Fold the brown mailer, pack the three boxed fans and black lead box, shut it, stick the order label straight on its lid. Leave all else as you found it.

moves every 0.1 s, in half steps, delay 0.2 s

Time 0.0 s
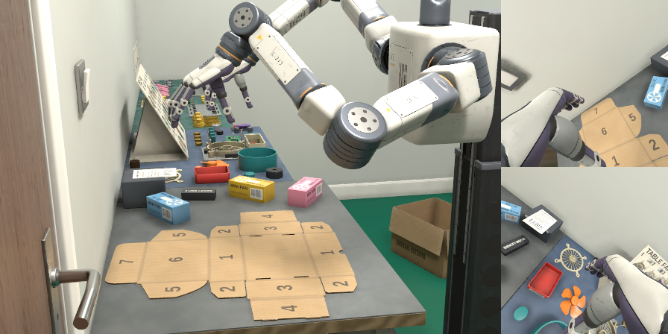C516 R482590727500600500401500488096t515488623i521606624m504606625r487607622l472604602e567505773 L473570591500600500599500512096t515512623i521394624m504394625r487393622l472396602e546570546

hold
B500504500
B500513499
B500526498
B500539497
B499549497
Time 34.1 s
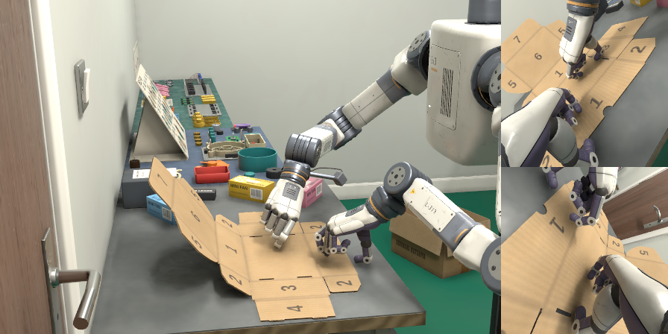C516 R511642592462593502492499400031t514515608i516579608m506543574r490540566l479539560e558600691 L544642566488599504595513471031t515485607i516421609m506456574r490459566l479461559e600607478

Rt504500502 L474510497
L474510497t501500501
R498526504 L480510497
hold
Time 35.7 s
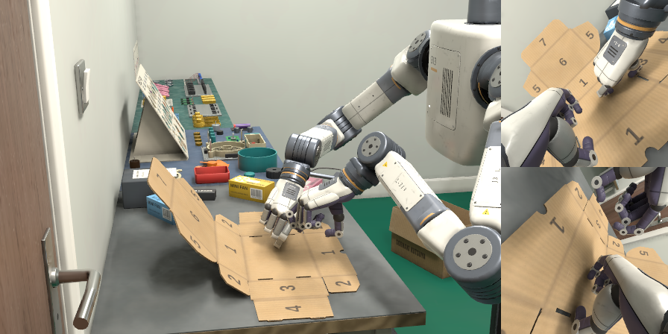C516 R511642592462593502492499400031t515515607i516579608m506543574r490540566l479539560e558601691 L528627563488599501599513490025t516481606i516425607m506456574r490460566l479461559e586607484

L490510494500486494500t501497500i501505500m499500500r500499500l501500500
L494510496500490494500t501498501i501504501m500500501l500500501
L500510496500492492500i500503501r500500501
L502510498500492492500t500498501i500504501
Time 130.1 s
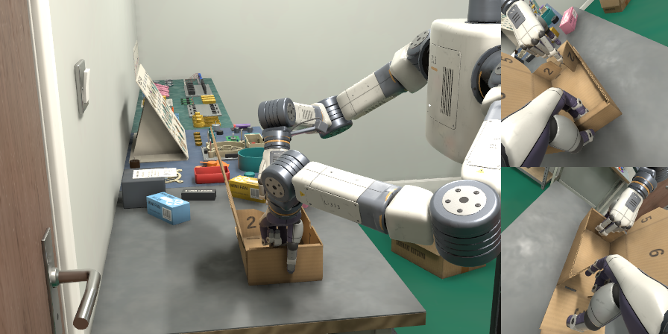C516 R513627609501599510493510401051t515503625i515593625m506544574r490540566l479539560e553592696 L516633545501599489508489401005t516466624i523446623m506447623r490457553l478458550e575585473

R504474572498498500500t500506500i500494500m500500499
R494468556496496500500t500500499i500498498m500500501
R485486538492490500500t500502496i500498496m500500501
R479512529490484502500t500506499i500495500m500500499r500500499l500500499
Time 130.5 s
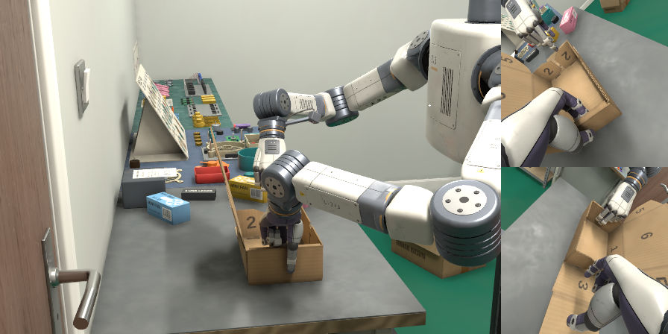C516 R513622623500600508495508400044t515506624i515587625m506544574r490540566l479539560e560586706 L516633545501599489508489401005t516466624i523446623m506447623r490457553l478458550e575585473

R479532525486480502500t500499499i500500497m500500499r499500500l501500500
R477538525484480502500t500501494i500497492r500500501
R477540523486482502500t500500493i500499492m500500501r500500501l500500501
R477540523486482502500t499504491i499497493
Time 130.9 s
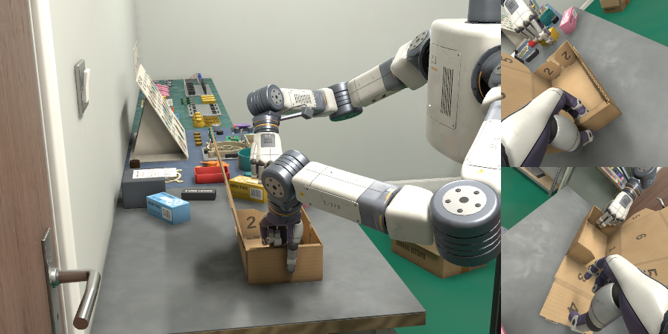C516 R510626629499600499507499400042t516507622i516584620m506544574r490540566l479539559e564586709 L516633545501599489508489401005t516466624i523446623m506447623r490457553l478458550e575585473

R477538523486480502500t499505491i500496492
R479536523486482502500t500505492
R486524516490488502500t500506499i500495499m500500499r500500499l501500499
Rt501502498i500500499m500500499l501500500
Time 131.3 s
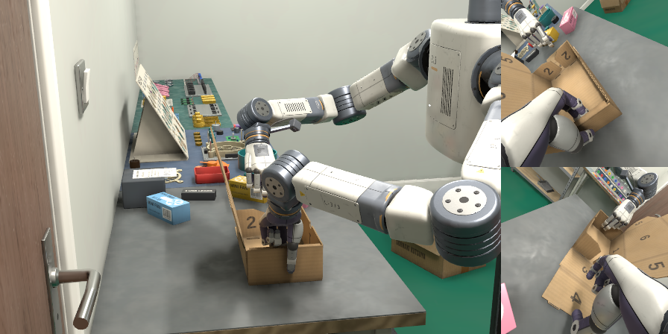C516 R506632633498599490519490402034t515512611i515580610m506544574r490540566l478539560e565589707 L516633545501599489508489401005t516466624i523446623m506447623r490457553l478458550e575585473

R496504500m500499500
Rm500500501
hold
hold
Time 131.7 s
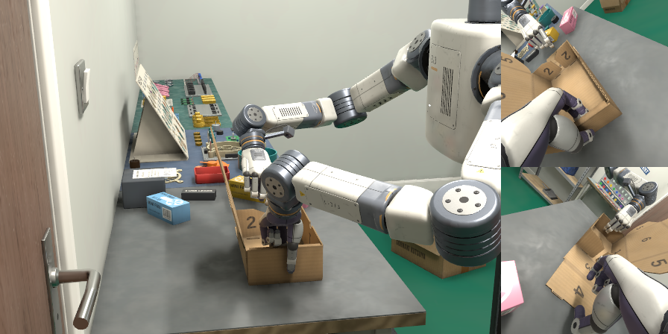C516 R505634634498599486523487403031t516515608i516579608m506543574r490540566l479539560e565590707 L516633545501599489508489401005t516466624i523446623m506447623r490457553l478458550e575585473

hold
R498500500
hold
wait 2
R498524496504500498500
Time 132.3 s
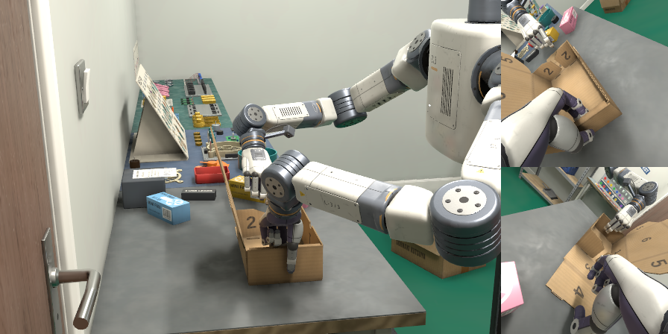C516 R506634634498599486523487403031t516515608i516579608m506544575r490540566l479539560e565590707 L516633545501599489508489401005t516466624i523446623m506447623r490457553l478458550e575585473

R498544492e496508492
R496552492504500500500
R494542494
R498526490
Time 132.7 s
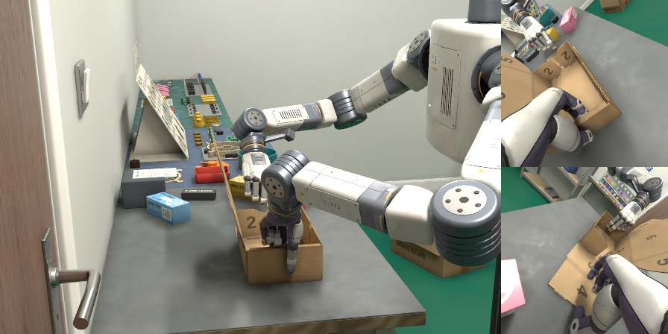C516 R506640633498599489522489403031t516515608i516579608m506544575r490540566l479539560e564591706 L516633545501599489508489401005t516466624i523446623m506447623r490457553l478458550e575585473

R498512486
R498510482
R498510482
R500510486
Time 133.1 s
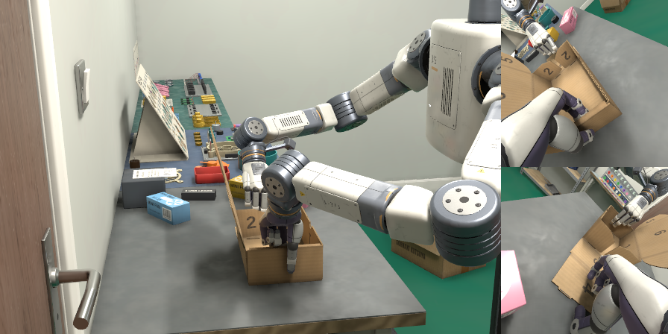C516 R506642632497599489522490403031t516515607i516579608m506544575r490540566l479539560e564592705 L516633545501599489508489401005t516466624i523446623m506447623r490457553l478458550e575585473

R500510490t498500500
R500504490t498501500
R500498492t498502500
R498486492498498498500
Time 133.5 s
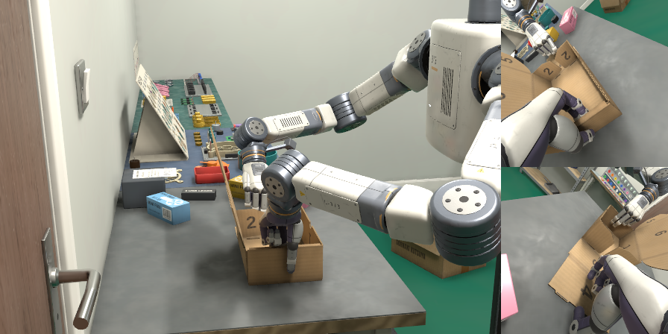C516 R506642631497599490522491403033t517513608i516579608m506544575r490540566l479539560e564593704 L516633545501599489508489401005t516466624i523446623m506447623r490457553l478458550e575585473

R498474492
R498462488t500507499i501495499m500500499l500500499
R498458484t500512498i501491498m500500497r500500497l500500497
R499458480t501517496i502487496
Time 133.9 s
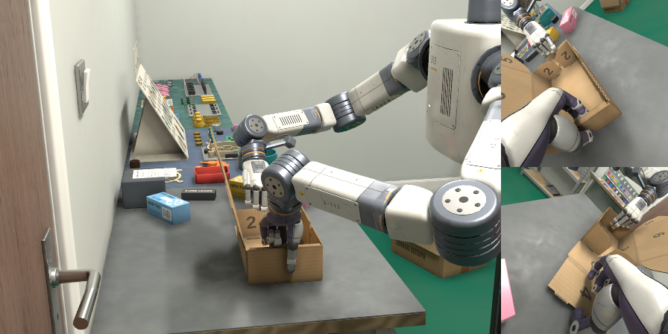C516 R506638630498599490523490403033t516512609i516578608m506544575r490540566l479539560e563591705 L516633545501599489508489401005t516466624i523446623m506447623r490457553l478458550e575585473

R499460478t500517496m500500497r500500497l501500497
R497466476496502498500t501516496i501494498m500500497r500500497l501501497
R495476476494504498500t501511498i500499501m500500497r500500497
R493484480494506498500t501507499i500499501m500500497r500500497l500500498
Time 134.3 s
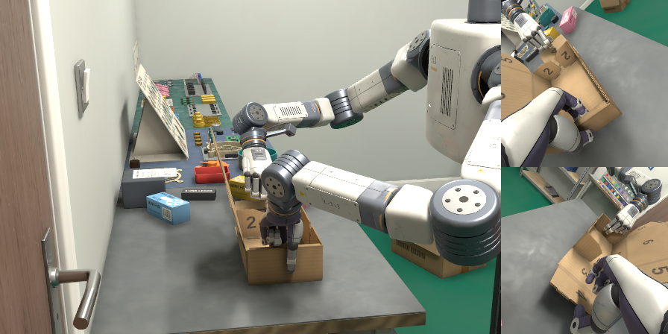C516 R506630628497599489522490403019t516521607i518566604m506544571r490540562l479539556e561589705 L516633545501599489508489401005t516466624i523446623m506447623r490457553l478458550e575585473

R493488482494506498500t500503500i500501501m500500497r500501497l500500498
R492490484494504498500t499503500i500499500m500500497l500500498
R494494486496502500500t499501500i500501500m500500497r500501497l500501498
R496498488t499502500i500496500m500500497
